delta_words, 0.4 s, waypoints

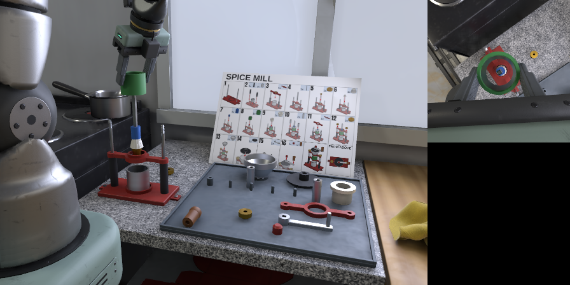R -184 122 869, -31 89 33, 73 1 68, 57. Camera 414, 0 30 95, 100 -1 0

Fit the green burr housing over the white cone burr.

R left 1 down 95 close 10
